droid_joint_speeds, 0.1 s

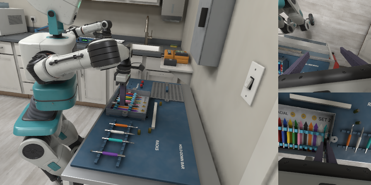R joints 118 40 -112 119 -73 78 94, 377 -152 87, 0 0 -100, -35 -94 1, 11. L joints 148 84 -126 119 105 -107 35, 330 400 160, 0 0 -100, 0 100 0, 128. Torso joints 309. Base. Camera 246 -973 533, 23 88 -42, 97 -22 7

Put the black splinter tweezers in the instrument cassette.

[-0.17, -0.74, 0.16, -0.55, 0.09, -0.05, 0.19, 1.00, 0.00, 0.00, 0.00, 0.00, 0.00, 0.00, 0.00, 0.00, 0.000, 0.000, 0.000, 0.00]
